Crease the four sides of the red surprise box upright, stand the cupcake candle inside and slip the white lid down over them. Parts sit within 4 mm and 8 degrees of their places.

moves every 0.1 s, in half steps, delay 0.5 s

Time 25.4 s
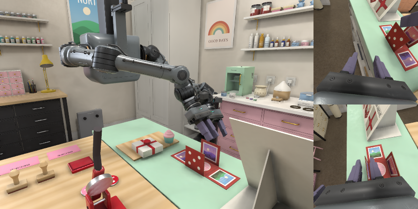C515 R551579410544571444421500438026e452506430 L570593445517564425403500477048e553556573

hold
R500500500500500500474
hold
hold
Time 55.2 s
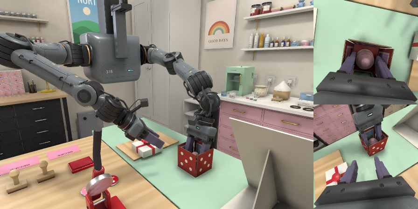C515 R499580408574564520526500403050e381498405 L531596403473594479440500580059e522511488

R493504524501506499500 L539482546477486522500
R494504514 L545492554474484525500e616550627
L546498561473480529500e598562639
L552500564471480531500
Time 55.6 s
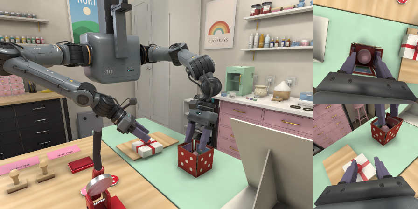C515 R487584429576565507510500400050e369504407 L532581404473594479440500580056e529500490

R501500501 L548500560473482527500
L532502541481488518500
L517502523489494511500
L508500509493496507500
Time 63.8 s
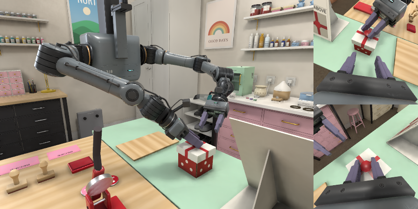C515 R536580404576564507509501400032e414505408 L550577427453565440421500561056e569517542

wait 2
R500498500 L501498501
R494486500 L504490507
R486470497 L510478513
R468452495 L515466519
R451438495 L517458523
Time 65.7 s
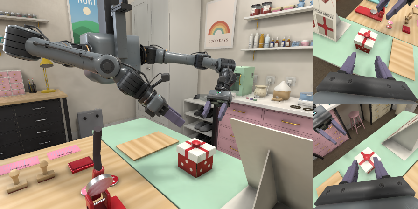C515 R519559402576564507509501400045e393492405 L555567433453565440421500561056e571512549

hold
hold
hold
hold
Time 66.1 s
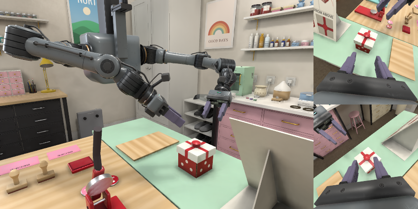C515 R519559402576564507509501400045e393492405 L555567433453565440421500561056e571512549

hold
hold
hold
hold
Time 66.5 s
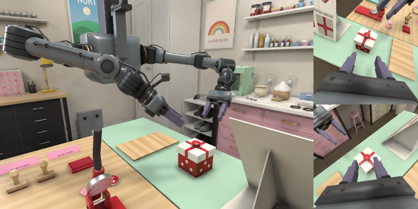C515 R519559402576564507509501400045e393492405 L555567433453565440421500561056e571512549

done
